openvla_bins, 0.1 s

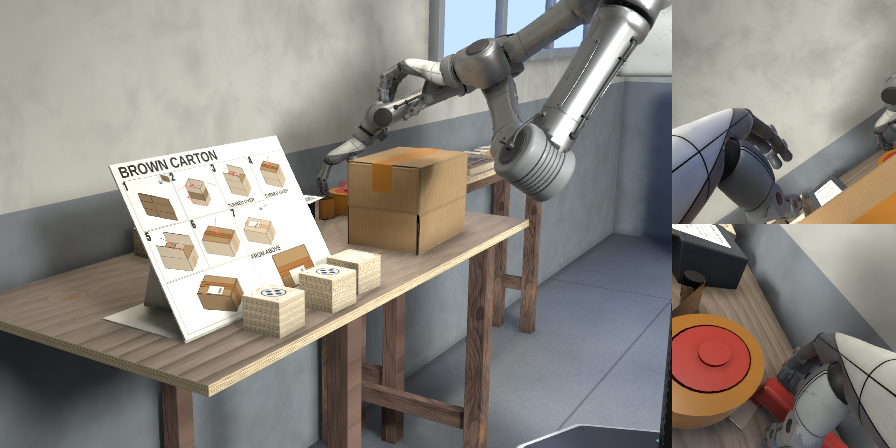R 11 -87 2280, 0 97 24, -99 3 -11, 52, tips 13 17 134, 25 85 136, 7 85 136, -11 85 131. L 134 -255 1801, -48 69 55, 64 70 -32, 40, tips 14 -23 134, 25 -79 135, 6 -78 135, -11 -80 131. Base. Camera 485, 0 -97 -24

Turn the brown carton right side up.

128 119 125 128 128 128 127 128 128 128 128 128 128 128 128 128 128 128 128 128 128 128 128 128 128 98 128 128 128 128 128 128 128 128 128 128 128 128 128 128 128
